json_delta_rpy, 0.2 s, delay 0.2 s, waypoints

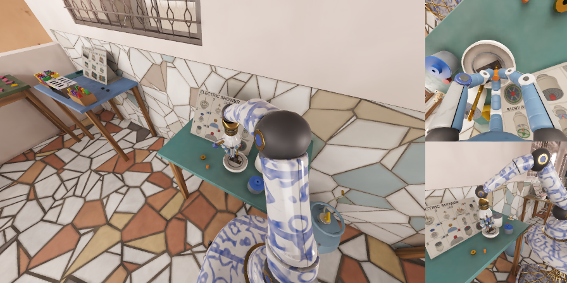R 472 229 926, -3 -13 -99, 94 35 -7, 8, tips 0 -12 146, 10 6 146, -10 5 146. Base. Camera 14 177 1527, 63 22 -75, 33 -94 0

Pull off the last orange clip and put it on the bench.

{"arm": {"position": {"x": 30.8, "y": 93.5, "z": -37.4}, "rotation": {"roll": 2.6, "pitch": -0.1, "yaw": 16.6}, "grip": 0.00, "thumb": {"thumb_x": 0.0, "thumb_y": 10.7, "thumb_z": -5.6}, "index": {"index_x": -11.5, "index_y": -8.5, "index_z": -7.5}, "middle": {"middle_x": 11.5, "middle_y": -7.5, "middle_z": -7.5}}, "base": {"forward": 0.3, "left": 0.2, "turn_left": 0.0}}
